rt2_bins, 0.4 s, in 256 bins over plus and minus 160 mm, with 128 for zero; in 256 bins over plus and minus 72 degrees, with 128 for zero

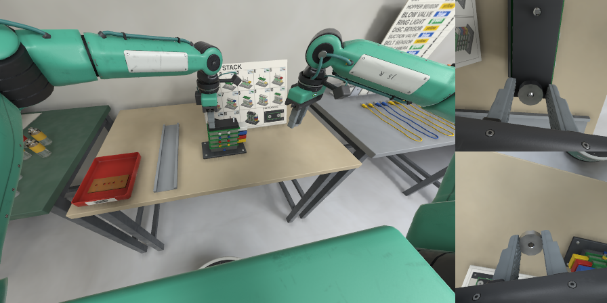R 502 -318 191, 0 0 -100, -41 91 0, 26. L 609 -49 156, 0 0 -100, -99 11 0, 38. Base. Camera 134 -17 498, 67 -13 -73, -19 -98 0

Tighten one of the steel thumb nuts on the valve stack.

0 128 128 128 128 128 128 254 128 128 128 128 128 125 255 128 128 128
